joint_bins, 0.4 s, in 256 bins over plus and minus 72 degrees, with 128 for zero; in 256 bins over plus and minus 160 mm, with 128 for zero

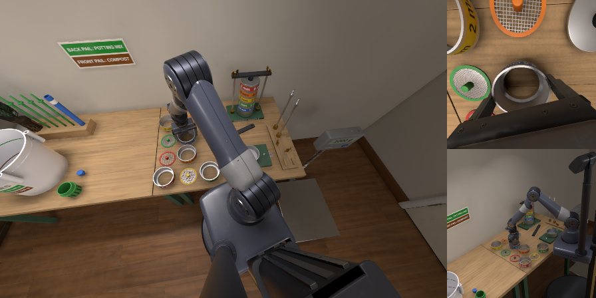R joints -16 58 80 0 42 16, 539 137 829, 0 0 -100, -1 -100 0, 101. Torso joints 547. Base. Head -23 61. Camera 3 129 1555, 45 -19 -87, -38 -92 0

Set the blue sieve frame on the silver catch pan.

129 127 129 128 129 127 211 128 128 128 128 128 128
